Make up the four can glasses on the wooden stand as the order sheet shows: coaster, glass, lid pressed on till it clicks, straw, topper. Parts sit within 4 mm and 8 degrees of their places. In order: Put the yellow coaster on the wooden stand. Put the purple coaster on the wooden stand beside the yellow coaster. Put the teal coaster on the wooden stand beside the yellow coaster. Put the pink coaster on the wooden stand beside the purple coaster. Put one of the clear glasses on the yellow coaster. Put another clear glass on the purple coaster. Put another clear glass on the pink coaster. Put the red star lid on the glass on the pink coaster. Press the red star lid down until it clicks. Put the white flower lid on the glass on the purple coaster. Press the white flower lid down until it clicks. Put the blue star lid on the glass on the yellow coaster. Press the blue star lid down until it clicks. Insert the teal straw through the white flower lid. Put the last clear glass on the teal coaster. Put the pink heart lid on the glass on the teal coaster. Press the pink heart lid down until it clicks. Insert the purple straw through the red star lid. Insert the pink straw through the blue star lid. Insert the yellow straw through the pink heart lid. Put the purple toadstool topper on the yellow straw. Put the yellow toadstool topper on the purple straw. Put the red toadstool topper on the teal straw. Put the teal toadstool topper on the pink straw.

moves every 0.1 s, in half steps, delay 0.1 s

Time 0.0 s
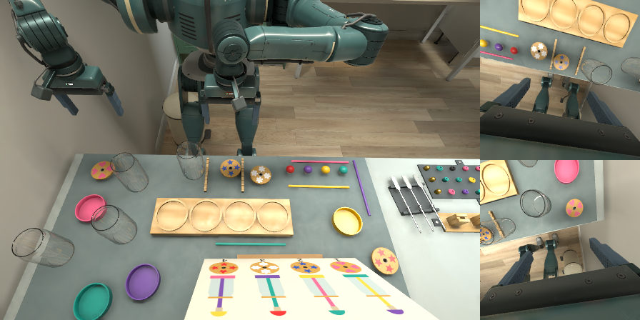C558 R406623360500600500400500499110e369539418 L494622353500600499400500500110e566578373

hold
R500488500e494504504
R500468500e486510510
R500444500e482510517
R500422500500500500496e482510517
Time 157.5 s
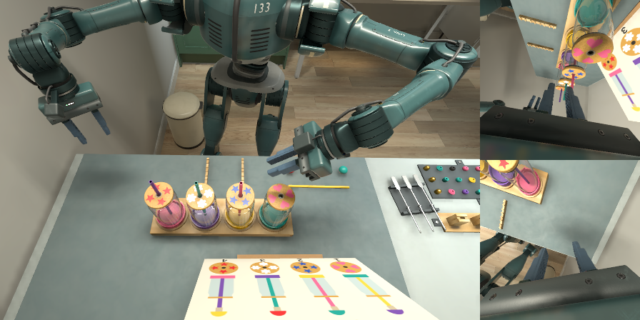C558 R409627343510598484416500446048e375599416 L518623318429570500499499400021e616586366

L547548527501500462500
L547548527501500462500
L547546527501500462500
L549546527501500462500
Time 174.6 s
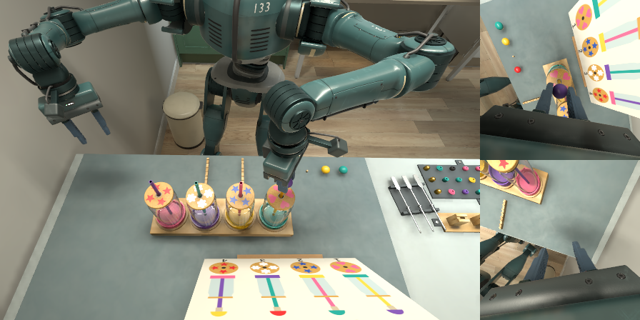C558 R409627343510598484416500446048e375599416 L526623308516598490450499413027e585573347

hold
hold
L500500500500500500514
hold
hold
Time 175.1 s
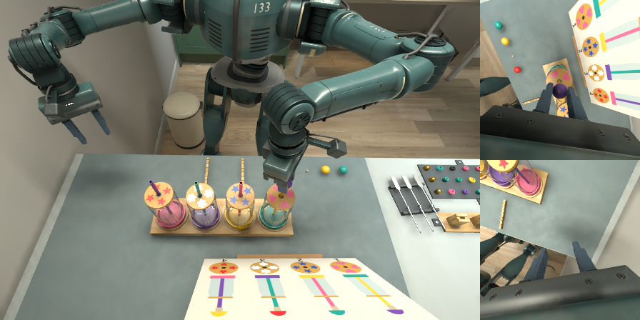C558 R409627343510598484416500446048e375599416 L526623308516598490450499413030e585573347

hold
hold
hold
L502476502e500484504
L506452506e502472508
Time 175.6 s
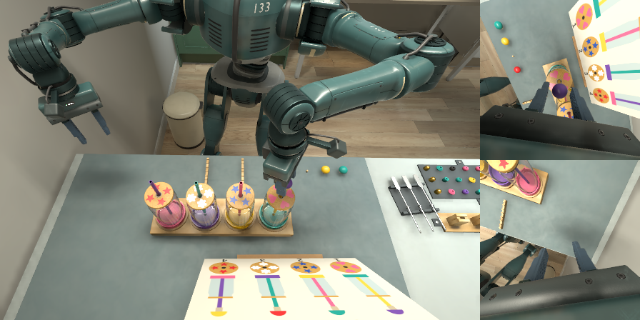C558 R409627342510598484416500446048e375599416 L526623308516598490450499413041e585573347

L527440521498496496500
L549448541496492490500e537468527
L568482556496490486500e555476534
L576518564496488486503e563484540
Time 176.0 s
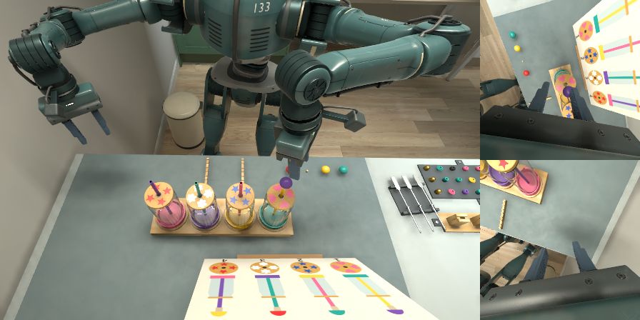C558 R409627343510598484416500446048e375599416 L535612315522597488454500411041e592566352

L578540566496488486500e563496540
L578548568496488484500
L576550566494488484500
L574554564496488486500
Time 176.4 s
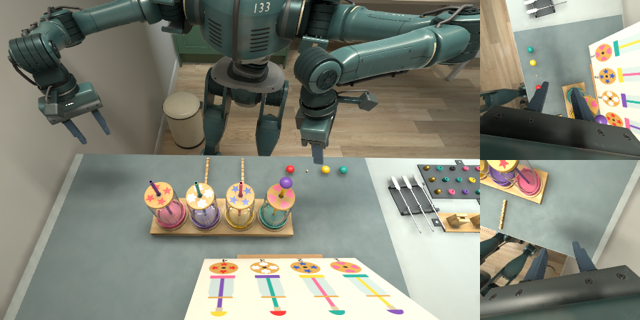C558 R409627343510598484416500446048e375599416 L552621329533593486462499407044e606568361

L570560560496488486500
L566568556496490486500
L557578550496490488500
L551586545498492490500e529536521
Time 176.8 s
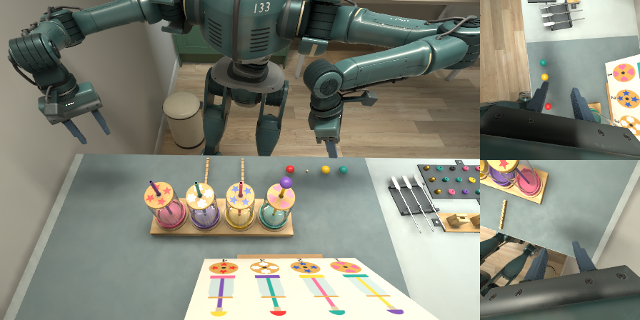C558 R409627343510598484416500446048e375599416 L566636341543589485469499405044e615576367

L541594537498494492500
L531598529498494494500
L521600519
L514598512500498498500
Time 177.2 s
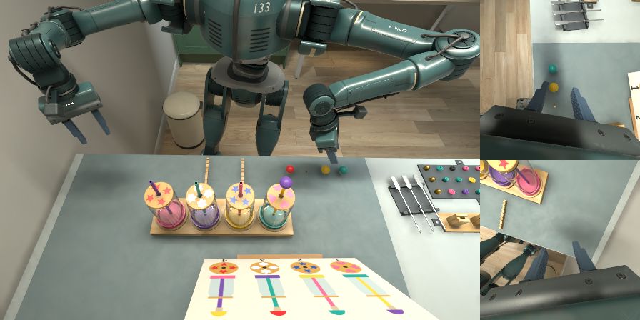C558 R409627343510598484416500446048e375599416 L573654347547587486473499404044e618582368

L508580508
L502556504
L500528500
L500510500
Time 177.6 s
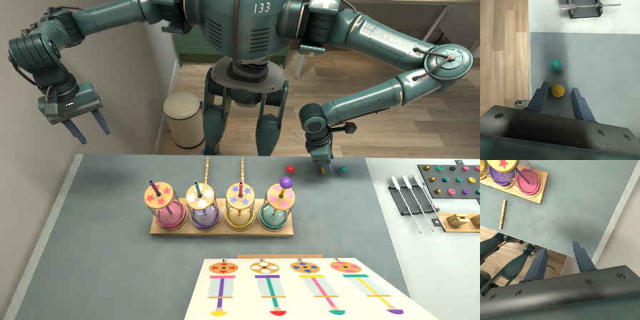C558 R409627342510598484416500446048e375599416 L574670348548587486474499404044e615589365

hold
hold
L500516500
L500534500500500500494e492520490
